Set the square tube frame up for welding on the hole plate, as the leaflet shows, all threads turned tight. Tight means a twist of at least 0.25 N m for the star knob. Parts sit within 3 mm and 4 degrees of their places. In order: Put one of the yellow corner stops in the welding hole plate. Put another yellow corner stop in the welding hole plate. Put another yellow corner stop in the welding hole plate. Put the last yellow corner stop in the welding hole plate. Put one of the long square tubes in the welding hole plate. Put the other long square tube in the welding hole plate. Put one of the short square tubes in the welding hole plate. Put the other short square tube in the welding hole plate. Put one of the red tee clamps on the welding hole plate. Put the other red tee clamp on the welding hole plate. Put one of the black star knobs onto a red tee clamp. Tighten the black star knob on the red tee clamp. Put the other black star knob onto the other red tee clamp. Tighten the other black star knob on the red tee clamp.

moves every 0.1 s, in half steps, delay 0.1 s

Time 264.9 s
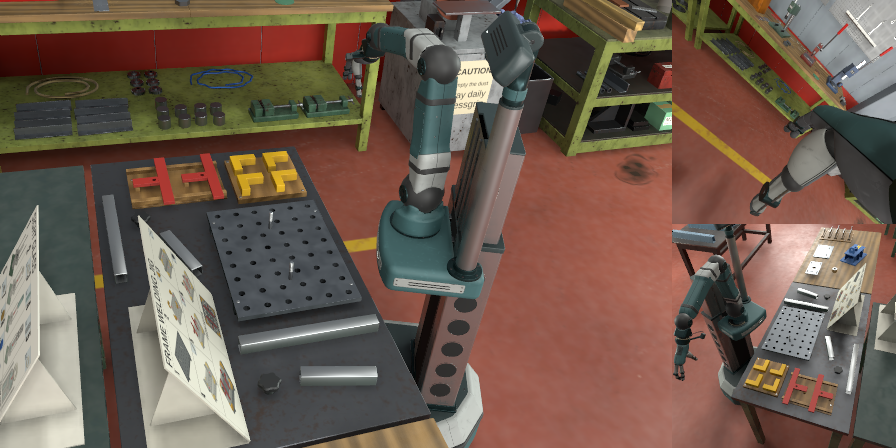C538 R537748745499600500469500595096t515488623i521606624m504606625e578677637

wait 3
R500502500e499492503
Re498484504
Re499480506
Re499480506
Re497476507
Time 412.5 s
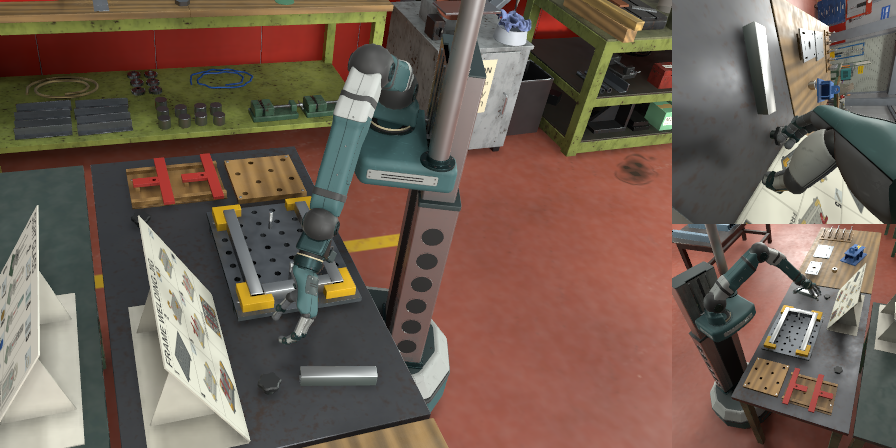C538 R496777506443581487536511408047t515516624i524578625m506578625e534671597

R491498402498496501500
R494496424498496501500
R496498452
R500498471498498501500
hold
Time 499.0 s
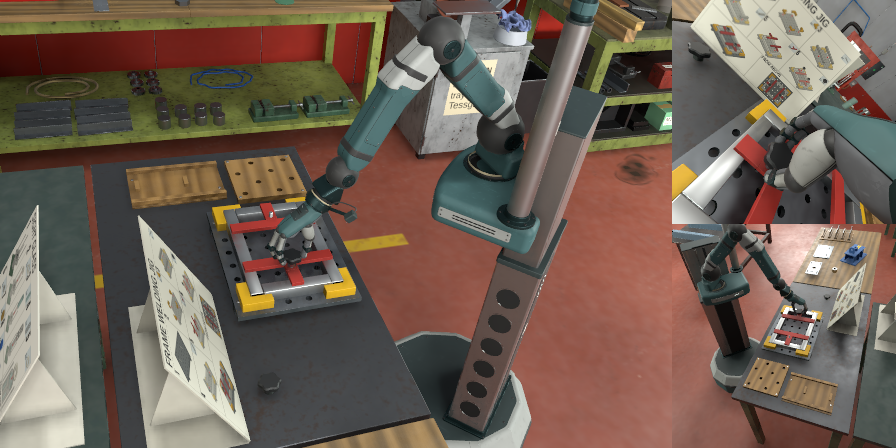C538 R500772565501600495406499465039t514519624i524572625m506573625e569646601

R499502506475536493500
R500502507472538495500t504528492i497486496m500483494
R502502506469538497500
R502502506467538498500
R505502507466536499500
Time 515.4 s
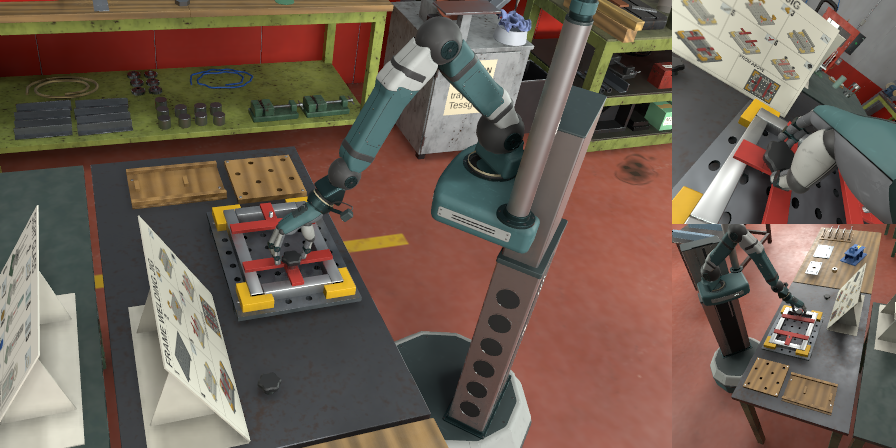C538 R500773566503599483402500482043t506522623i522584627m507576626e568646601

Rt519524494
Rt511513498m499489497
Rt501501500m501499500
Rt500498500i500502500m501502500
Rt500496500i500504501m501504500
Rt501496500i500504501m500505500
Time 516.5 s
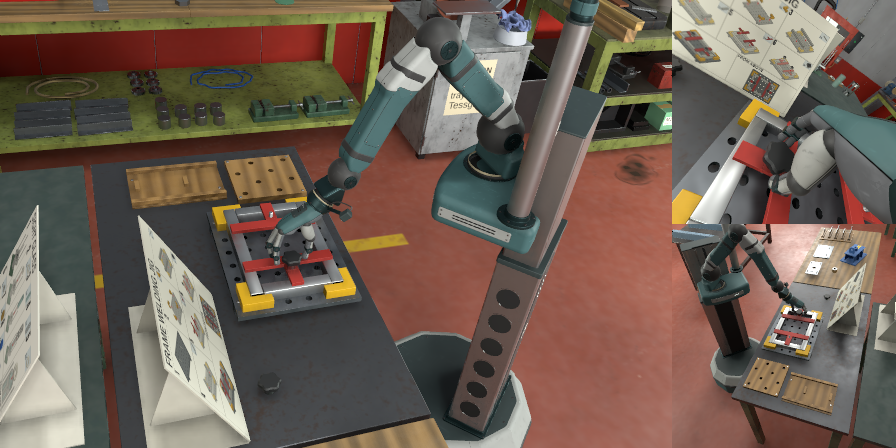C538 R500773566503598483402500483055t508513623i523584627m507583626e568646601

Rt505498501i500499499
Rt503499500i500499499
Rt502500500
R500492500t501498500i500502500m500502500
R500476500
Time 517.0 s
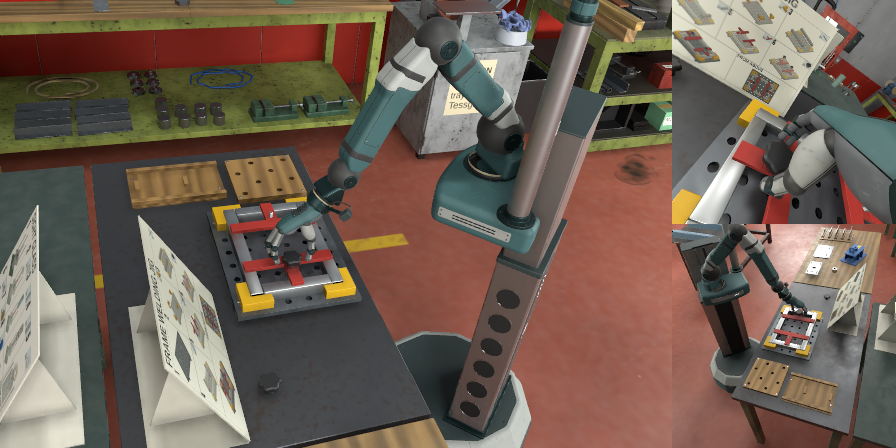C538 R499773566503598483402500483060t515509624i523584625m507585625e568646601

R499466496
R495466486500496500500i500501500
R489476466503492501500
R483492446504486502500
R478504423506480501500
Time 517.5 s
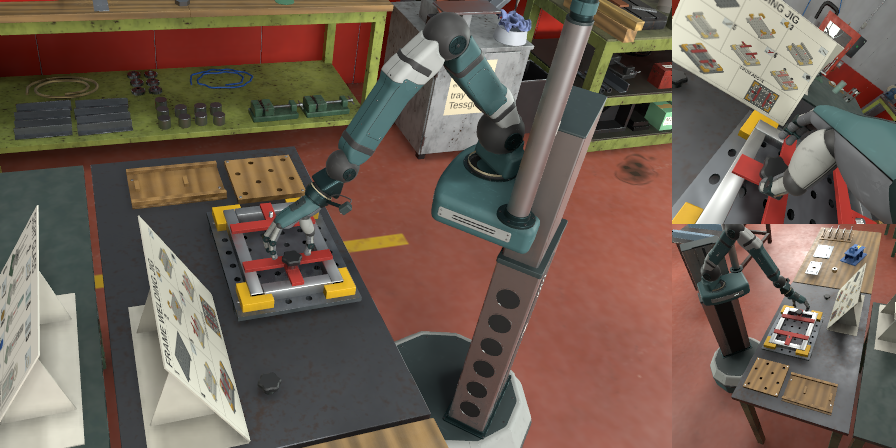C538 R497766560503599484403500477063t515508624i523586625m507586625e570644600

R474508394507474503500
R474508374507470503500
R478508365508470504500
R485508362506470505500
R491510360506470505500
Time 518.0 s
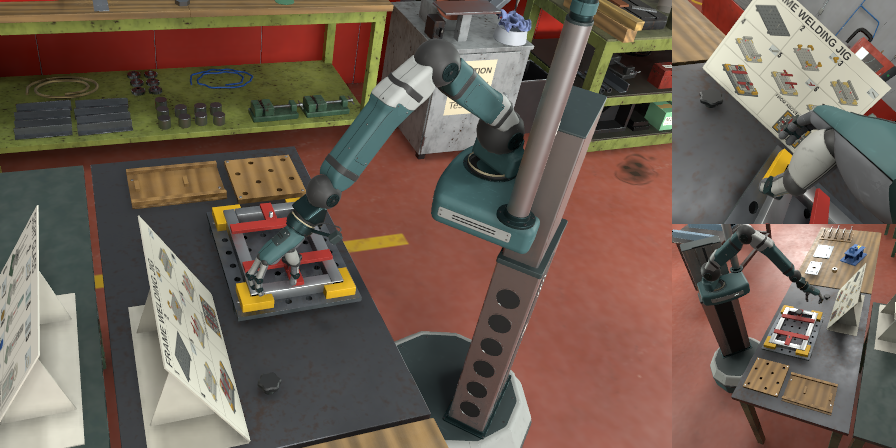C538 R491768528504600492412500453063t515508624i523586625m507586625e566656586

R499510360506470505500
R507508362506470505500
R510508374505474507500
R512508397503478505500
R512510422502484503500
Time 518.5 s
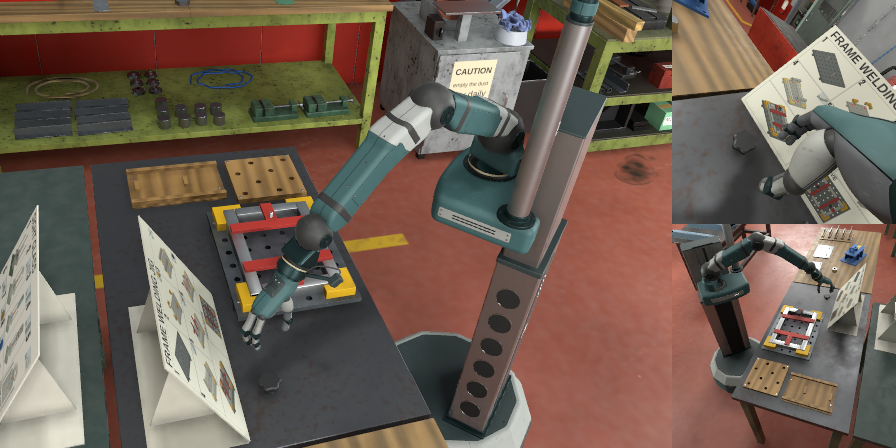C538 R492771496501600500426501432063t515508624i523586625m507586625e565673571

R511518442499490503500
R508526463499494503500
R506526481
R503518493
hold
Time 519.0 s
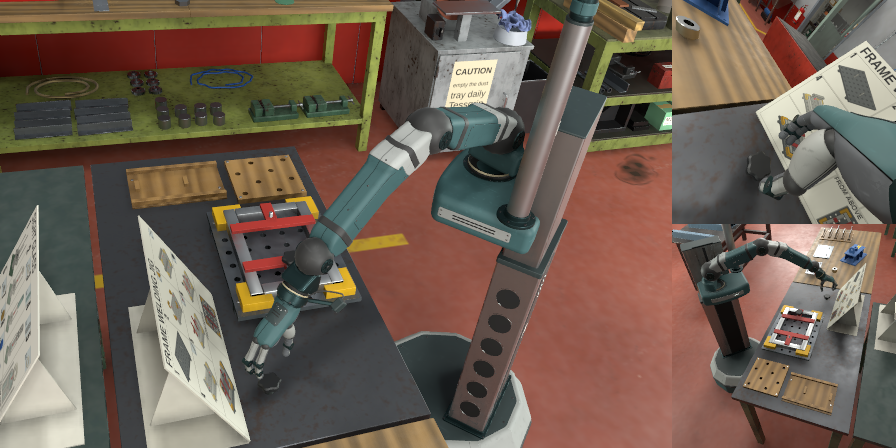C538 R493776487500600500430500428063t515508624i523586625m507586625e564681566

R500502500500500500500
hold
hold
R500520500
R499542498
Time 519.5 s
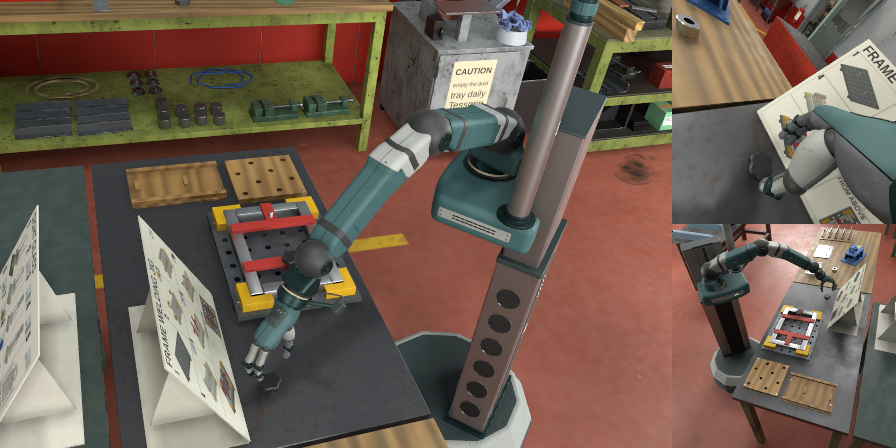C538 R493778487500600500430500428063t515508624i523586625m507586625e564683566

R499558498
R499556498
R500544500
R501530502
R501516502
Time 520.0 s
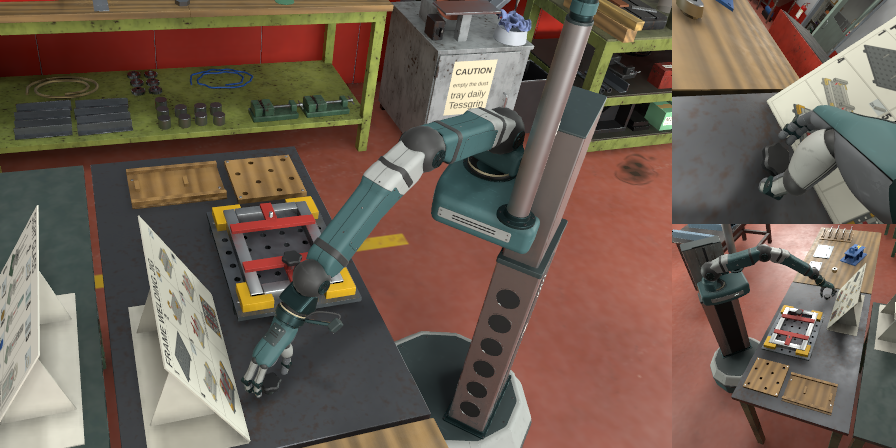C538 R493791487500600500430500428063t515508624i523586625m507586625e563692564

hold
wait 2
R499498498t501505500i500495500m500495500
hold
Rt500505500
R500498500t500504500i500495500m500495500
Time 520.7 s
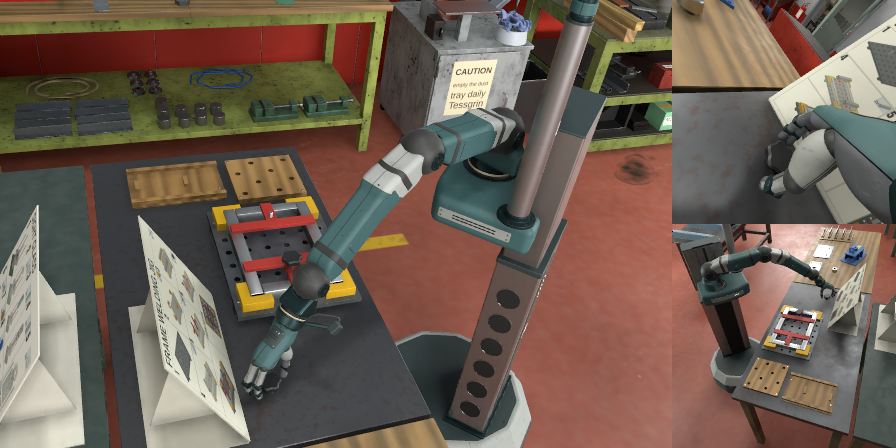C538 R493791487500600500430500428056t515511624i523582625m507582625e562692564

Rt500504500i500495500m500495500
Rt500504500i500495500m500495500
Rt500504500i500495500m500495500
Rt500504500i500495500m500495500
Rt500499500i500495500m500495500
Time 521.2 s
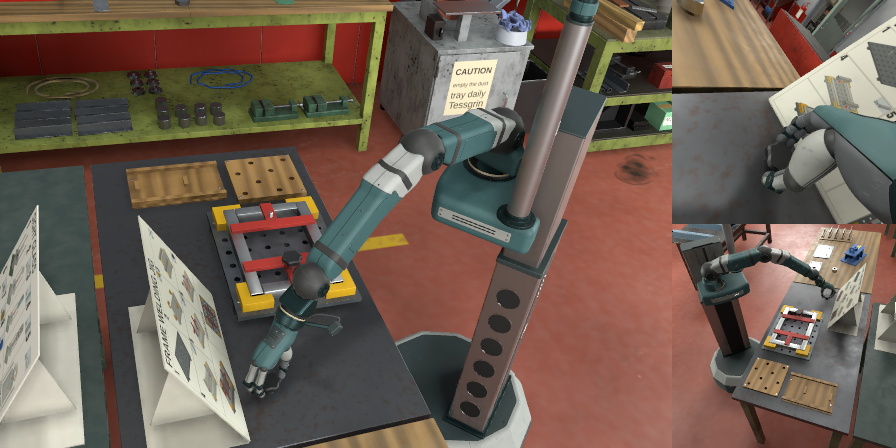C538 R493791487500600500430500428044t515516624i523575626m507576625e562692564

Rt500501500i500499500m499500500
Rt501512498i500496499m499496499
Rt502525495i499491498m499492497
Rt502531492i499487497m500487496
Rt502528493i499486497
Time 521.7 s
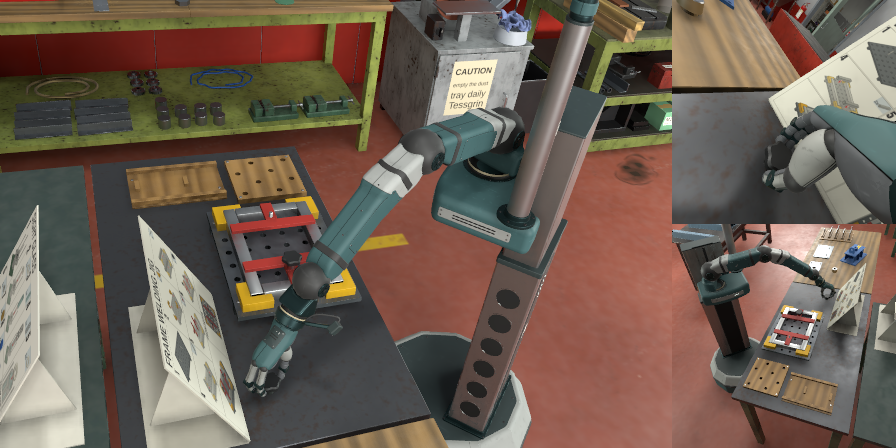C538 R493791487500600500430500428040t515518624i524573625m506574625e562692564

Rt502529492i498484496m500485495
hold
R500496500
R500482500
R500462500
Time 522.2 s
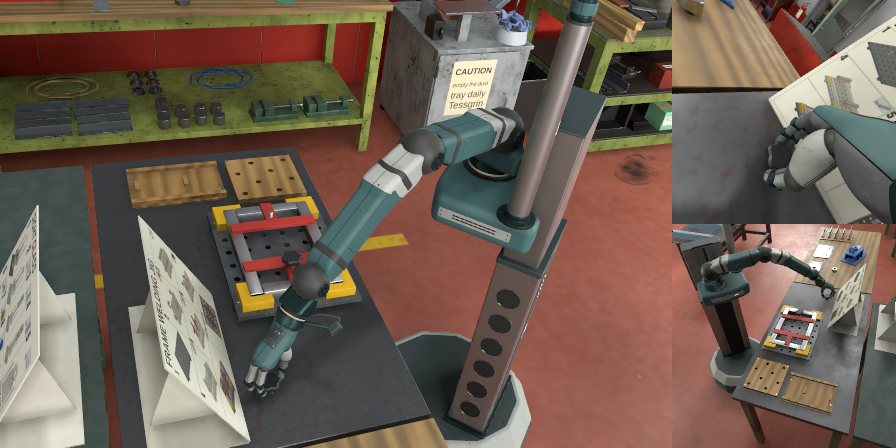C538 R493791486500600500430500428039t515519624i524572625m506574625e563691564

R501436502
R499420503
R496418508
R492428517500502500500
R485446535500506500500
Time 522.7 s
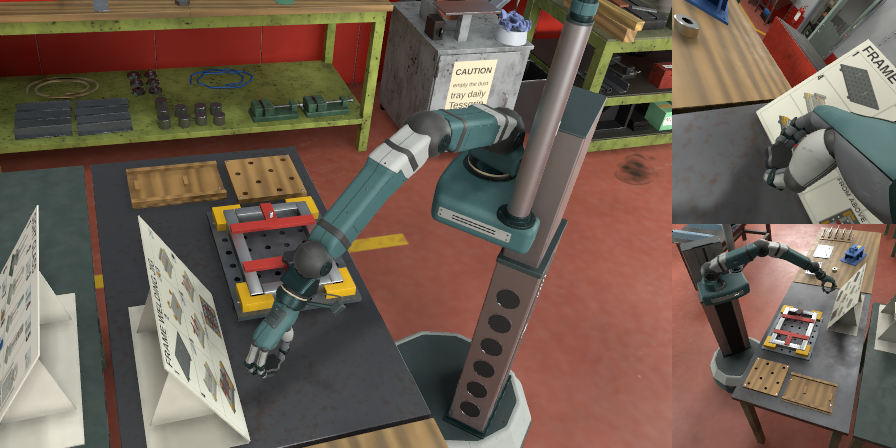C538 R492773488500600500430500429039t515519624i524572625m506574625e565678567

R476462550500508500500
R471480564502510499500
R468492573502512499500
R466498589500514500500
R464498603500516500500
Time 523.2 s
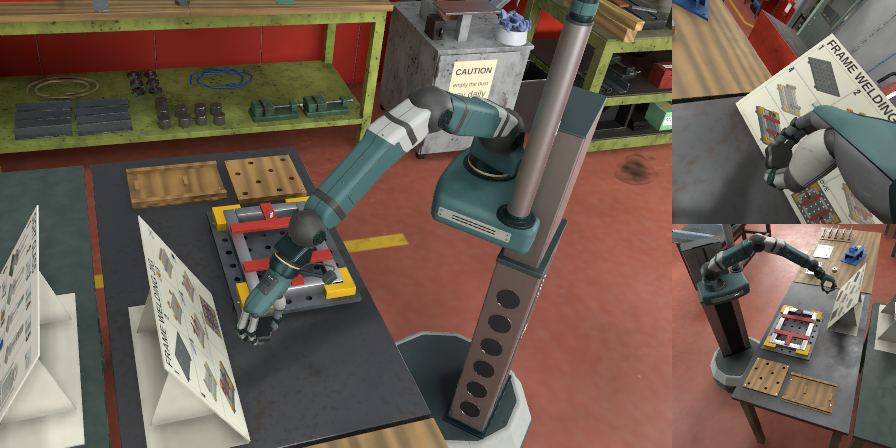C538 R486766503500600500424500435039t515519624i524572625m506574625e563669576

R464498610500516500500
R466498613500518500500
R472500614502518499500
R476500616502518499500
R478500617502518499500
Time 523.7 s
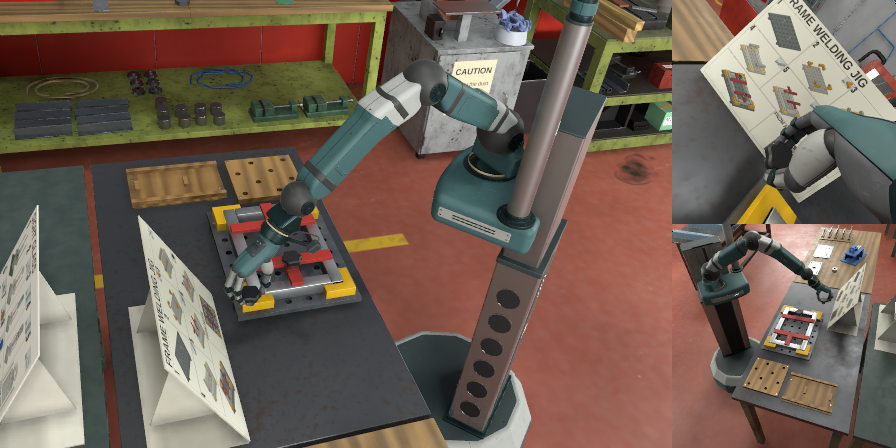C538 R478766531500600500415500448039t515519624i524572625m506574625e560661588

R483498616500518500500
R488498617500518500500
R492498619502518499500
R497500619502518499500
R501500618500520500500
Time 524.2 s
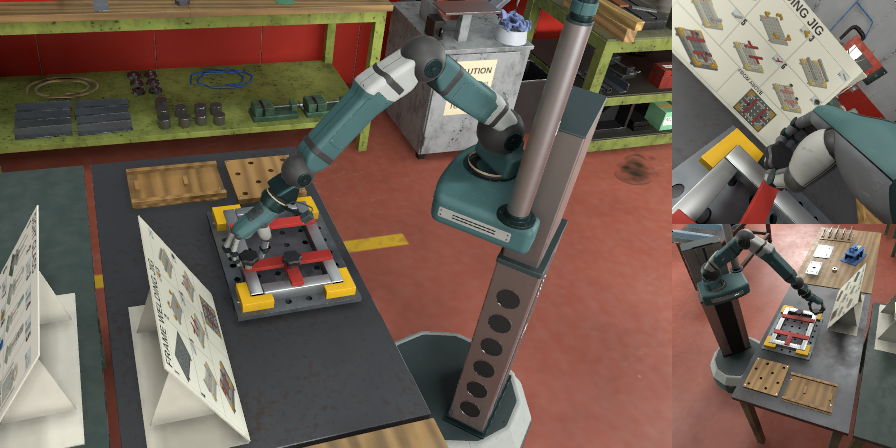C538 R475766561500600500407500463039t515519624i524572625m506574625e560653601

R508498618500520500500
R513500617502520499500
R517500617502520499500
R520500617502520499500
R525500614502520499500
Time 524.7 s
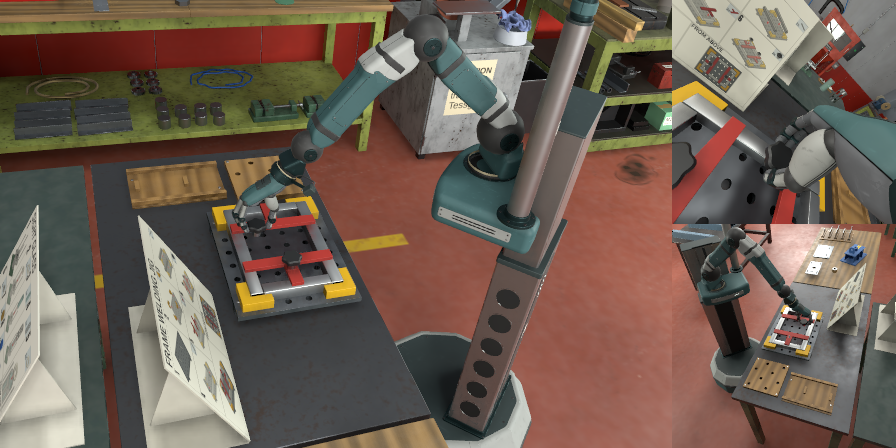C538 R478766591500600500402500481039t515519624i524572625m506574625e563647613

R527498603500518500500
R524500581500514500500
R518502558502510499500
R509508535502506499500
R505512518
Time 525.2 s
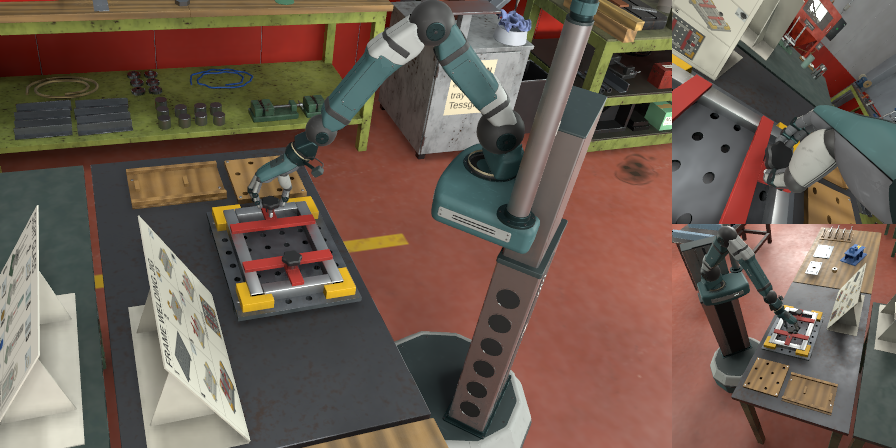C538 R484767612500600500400500494039t515519624i524572625m506574625e566644621

Rt504529492
hold
hold
R498506501
R497514499502498499500
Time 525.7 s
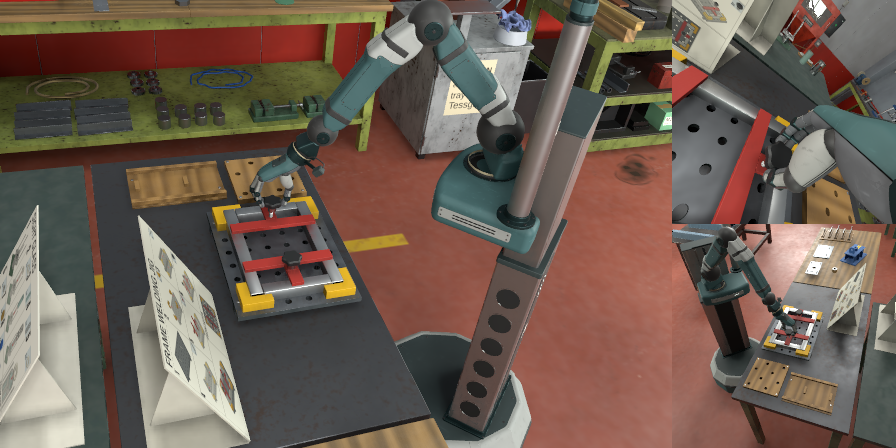C538 R484768613501600500400501494039t516519624i524572625m506574625e565645621

R497516499
R500512500
R501510502
R501508502
R500506500
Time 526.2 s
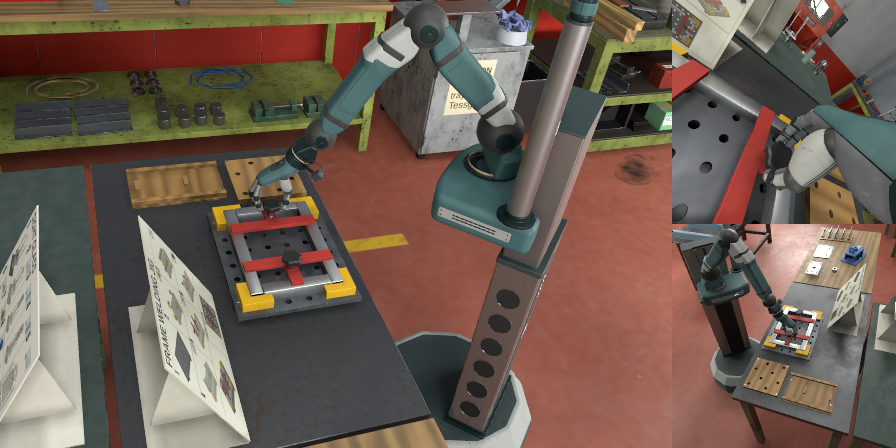C538 R484772613501600501400501493039t516519624i524572625m506574625e563647621

R501504502500500500500
hold
hold
R501504502494508499500
R502502503488516501500
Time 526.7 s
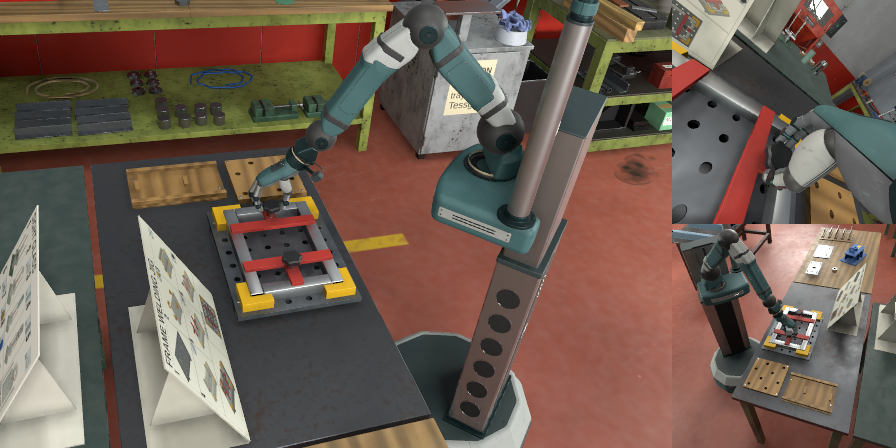C538 R484772613501600499400501495039t516519624i524572625m506573625e562647621

R501502504483524500500
R501502504478532500500
R502502506475536503500
R503502508473538504500
R505502507471538508500
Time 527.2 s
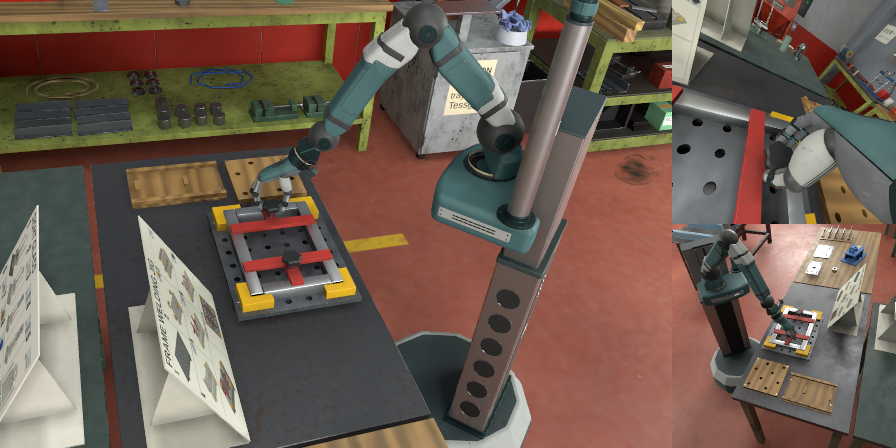C538 R484772613496598480403501523039t516519624i524572625m506573624e562647622

R505502507471538510500t501529492
R505502504469536512500
R505502504470536513500
R508504504470532516500
R508504504472528516500
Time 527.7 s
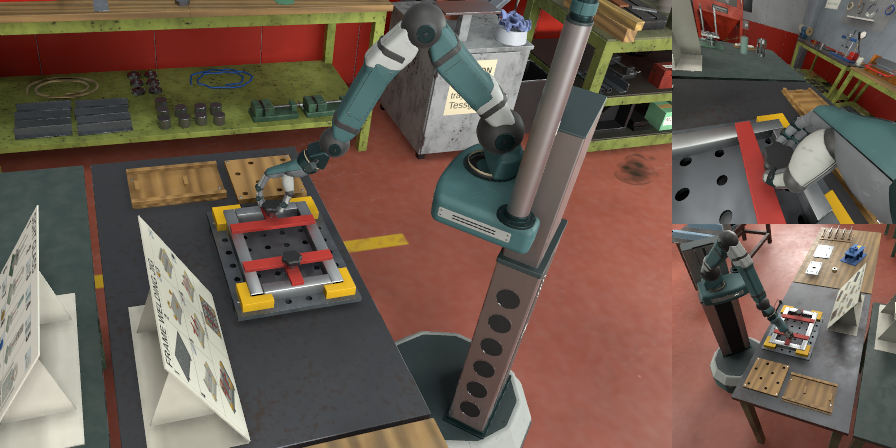C538 R484772614476588460415500552039t516518624i524572625m507573624e561648623

R505502504481518511500m500487497
hold
R503500501
hold
Rt500523495i499489498m499490498
Rt500508499i499496499m500496499
Rt500499500i500501500m500501500
Rt500497500i500503500m500503500
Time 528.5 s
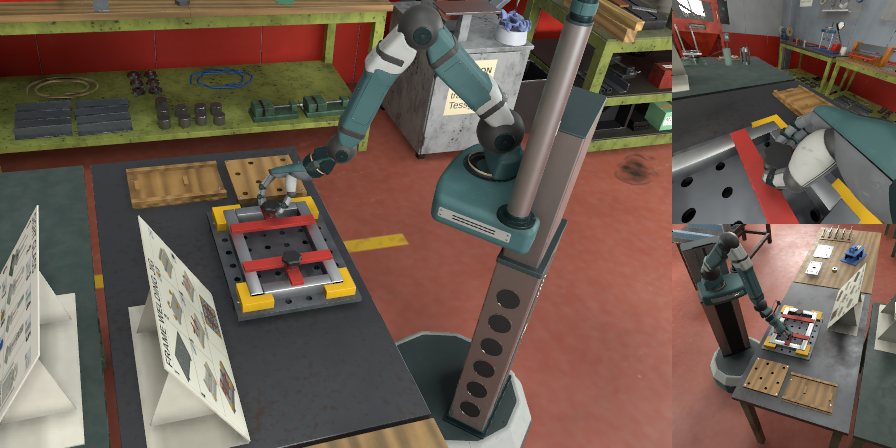C538 R484772614468583455419501559042t516517625i524573626m507574624e560649623

R502500499t500495500i500505500m500505500
Rt499484499i500517499m500518500
Rt499475499i499527499m500528500
Rt500479499i499524499m500525500
Rt500485498m500515500
